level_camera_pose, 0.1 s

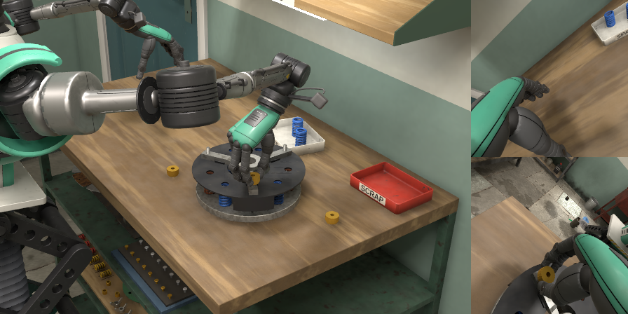R 35 694 1174, -1 100 -1, -76 -2 -65, 18, tips 15 30 124, 24 63 125, 5 63 125, -10 43 56, -22 42 51. L -191 647 1624, 1 100 0, -84 0 -55, 96, tips 15 12 123, 21 -106 124, 4 -106 125, -13 -107 122, -28 -104 102. Base. Camera 796, 0 48 87, 100 0 0
R509673543499600499424498435018t500500500i500500500m500500500r500500500l500500500 L452662656501600500416500445096t500500500i500500500m500500500r500500500l500500500 B500500500

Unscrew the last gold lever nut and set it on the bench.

R509673543499600499424499436003t503523492i498489496m500490495
